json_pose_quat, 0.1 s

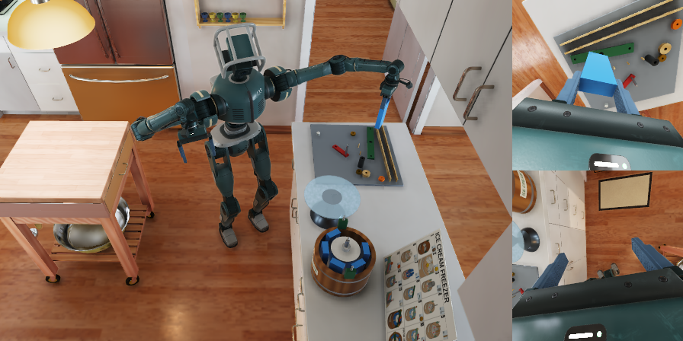R 390 -380 372, 42 0 -91, -32 -94 -15, 110. L 429 620 279, 0 0 -100, 43 -90 0, 54. Base. Camera 1496 -750 1507, -59 34 -73, 50 86 0
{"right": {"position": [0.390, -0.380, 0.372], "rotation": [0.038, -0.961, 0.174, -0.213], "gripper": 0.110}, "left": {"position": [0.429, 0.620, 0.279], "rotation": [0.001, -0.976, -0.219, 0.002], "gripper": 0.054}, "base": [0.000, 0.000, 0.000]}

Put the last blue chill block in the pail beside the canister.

{"left": {"position": [0.448, 0.586, 0.298], "rotation": [0.001, -0.993, -0.116, 0.002], "gripper": 0.047}}
